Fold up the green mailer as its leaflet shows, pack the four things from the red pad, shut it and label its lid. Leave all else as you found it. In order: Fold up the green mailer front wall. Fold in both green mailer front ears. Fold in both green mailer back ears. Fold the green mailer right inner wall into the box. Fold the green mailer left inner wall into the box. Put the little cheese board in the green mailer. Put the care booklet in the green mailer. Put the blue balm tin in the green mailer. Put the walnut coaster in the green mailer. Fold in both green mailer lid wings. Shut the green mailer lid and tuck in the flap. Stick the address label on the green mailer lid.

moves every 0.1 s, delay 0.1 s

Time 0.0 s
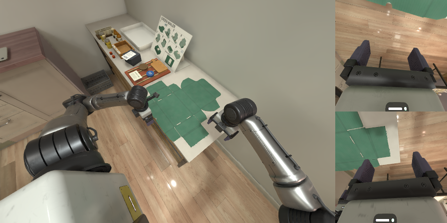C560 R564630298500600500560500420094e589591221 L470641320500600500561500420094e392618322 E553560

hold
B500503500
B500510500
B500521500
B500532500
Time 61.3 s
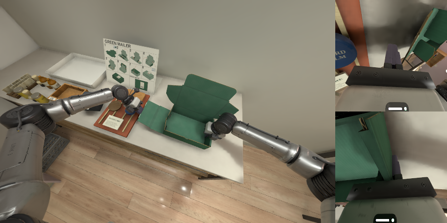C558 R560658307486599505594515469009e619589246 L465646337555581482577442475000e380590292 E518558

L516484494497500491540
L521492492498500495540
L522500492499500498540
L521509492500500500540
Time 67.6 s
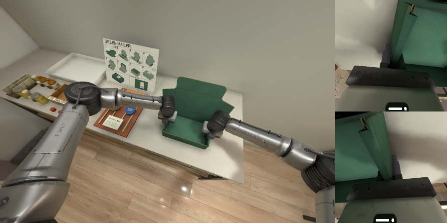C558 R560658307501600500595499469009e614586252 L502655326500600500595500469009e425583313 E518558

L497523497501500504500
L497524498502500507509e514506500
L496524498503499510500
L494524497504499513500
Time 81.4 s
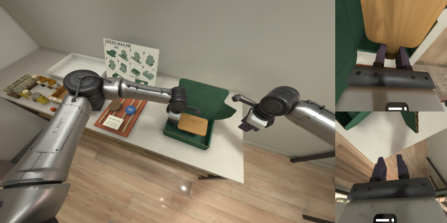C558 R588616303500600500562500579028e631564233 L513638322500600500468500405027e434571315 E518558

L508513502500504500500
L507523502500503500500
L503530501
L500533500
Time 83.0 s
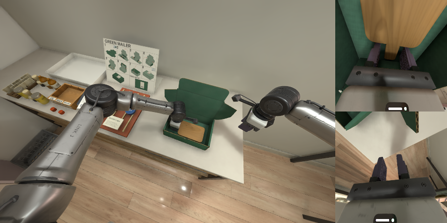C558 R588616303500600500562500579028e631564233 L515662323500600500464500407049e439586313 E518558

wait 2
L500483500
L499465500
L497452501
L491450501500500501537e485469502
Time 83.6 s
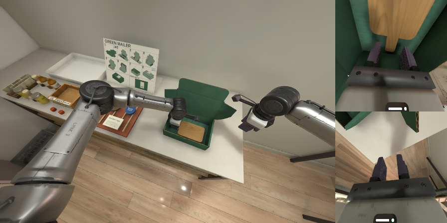C558 R588616303500600500562500579028e631564233 L514647323500600500464501407049e436579314 E518558

L473464501e471475501
L455482502e454484497
L443497502
L443500503
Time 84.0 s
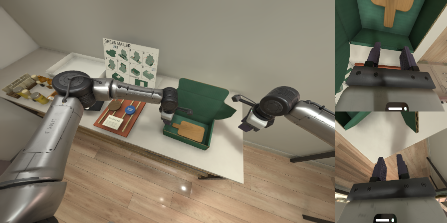C558 R588616303500600500562500579028e631564233 L498639323500600501465501407058e420571313 E518558

L443505503499499500500
L443504502
L442504502e451496480
L443503502
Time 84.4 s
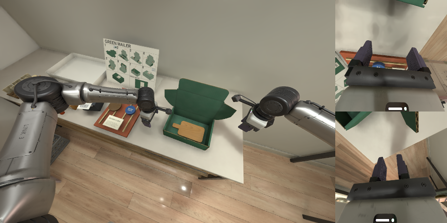C558 R588616303500600500562500579028e631564233 L469641324500600500465500406086e397571305 E518558

L443503503500499500500
L443503502
L443503502
L443503503
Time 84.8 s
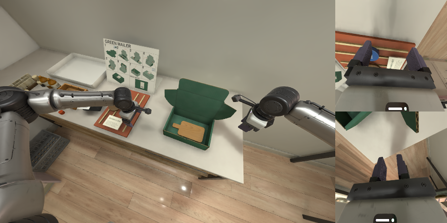C558 R588616303500600500562500579028e631564233 L448642325500600500466500406086e377571292 E518558

L443504503500499501500
L444503503
L450503502
L459502502
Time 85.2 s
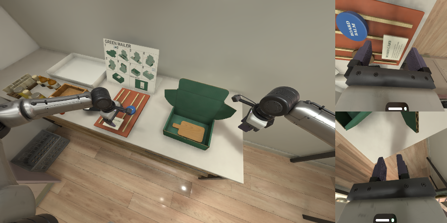C558 R588616303500600500562500579028e631564233 L422643326500600500467500406086e363572277 E518558

L477501501
hold
hold
hold
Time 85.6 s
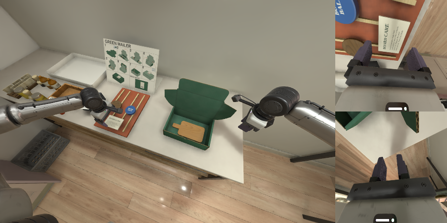C558 R588616303500600500562500579028e631564233 L418644326500600500467500406086e360572274 E518558

L499507500500499500500e501497503
L499514500e502499503
L499518500501499500500
L499521499500499500500
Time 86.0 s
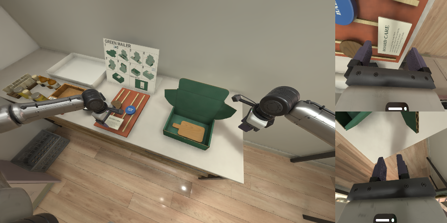C558 R588616303500600500562500579028e631564233 L418648326500600500468500405086e361572275 E518558

L499519499
L499515500
L500511500
L500509500
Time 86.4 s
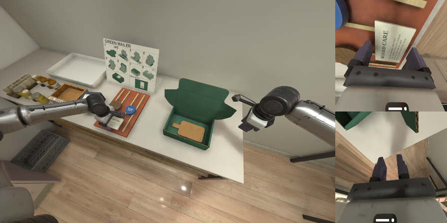C558 R588616303500600500562500579028e631564233 L417655326500600500469500405086e362574276 E518558

hold
L500501500
L500500500500500500497
hold
hold
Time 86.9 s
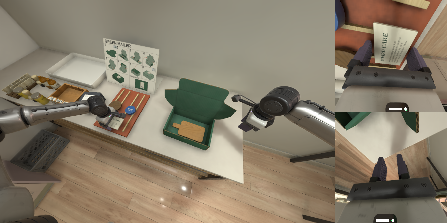C558 R588616303500600500562500579028e631564233 L417656326500600500468500405086e363574277 E518558

L500500500500500500496
hold
L500500500500500500497
hold
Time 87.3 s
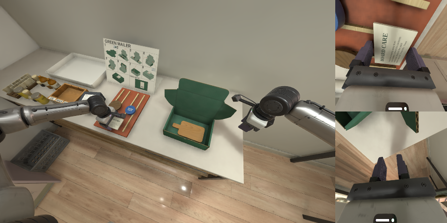C558 R588616303500600500562500579028e631564233 L417656326500600500468500405079e363574277 E518558

L500500500500500500497
hold
L500500500500500500497
hold
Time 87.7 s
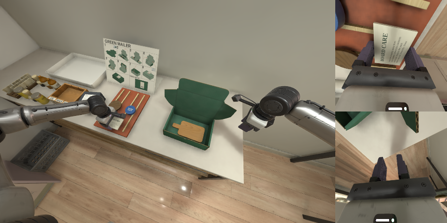C558 R588616303500600500562500579028e631564233 L417656326500600500468500405074e363574277 E518558

hold
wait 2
L500488500
L500476500
L502467500
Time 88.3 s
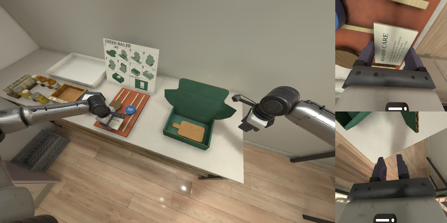C558 R588616303500600500562500579028e631564233 L417653326500600500469500405074e361573275 E518558

L508465499
L523470497
L539479495e514492520
L550489494e523493529
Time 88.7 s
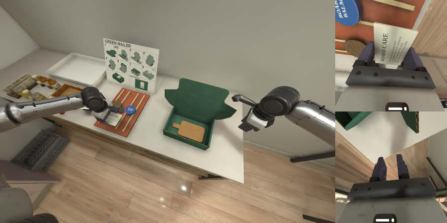C558 R588616303500600500562500579028e631564233 L424640325500600500468500405074e364570278 E518558

L554497494e529497533
L555501493500501500500e533500535
L555500493e536499533
L555499493e539499532
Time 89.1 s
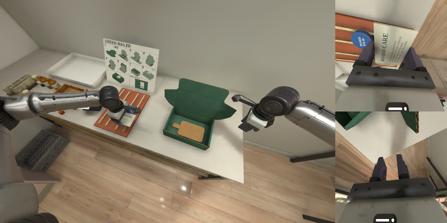C558 R588616303500600500562500579028e631564233 L450638322499600500468500405074e378569293 E518558

L555499494e542500530
L555500493500501499500e544501528
L554500493e546501525
L554500494
